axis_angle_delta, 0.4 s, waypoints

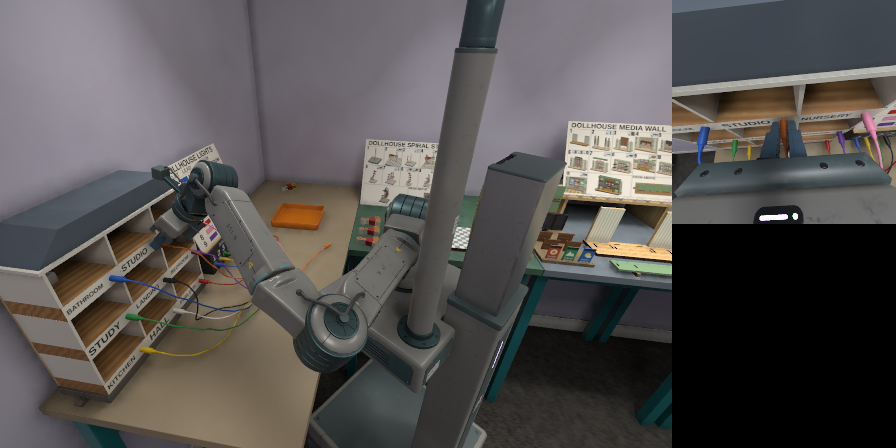R 409 468 1047, 58 41 -70, 58 -82 0, 11. Base. Camera -278 611 1426, 61 -62 -49, -71 -71 2

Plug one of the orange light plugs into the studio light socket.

position: -0.1 0.0 0.0; rotation: 0.46 -0.88 -0.10 0.5; gripper: 2.6
